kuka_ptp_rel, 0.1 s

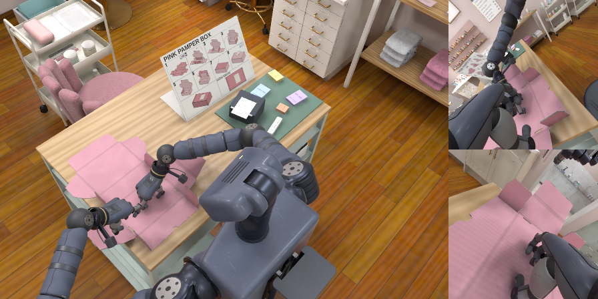R joints 59 27 -82 80 92 -51 -50, 508 -21 839, 1 1 -100, -1 100 1, 26, tips 17 18 106, 16 76 107, 6 43 74, -10 40 67, -21 39 60. L joints 61 56 -69 113 102 -57 -43, 432 123 988, 1 -12 -99, -3 99 -12, 26, tips 16 -18 107, 17 -75 107, 6 -44 74, -10 -40 66, -21 -39 60. Torso joints 751. Base. Camera -181 371 2233, 39 -44 -81, -72 -69 3

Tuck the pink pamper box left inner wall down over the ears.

R: PTP_REL {A1 0.03, A2 -0.07, A3 -0.02, A4 -0.03, A5 -0.04, A6 -0.01, A7 0.07}
R: GRIP(25.2)
L: PTP_REL {A1 -0.80, A2 -0.64, A3 -1.76, A4 1.94, A5 -4.34, A6 0.16, A7 3.07}
L: GRIP(25.8)
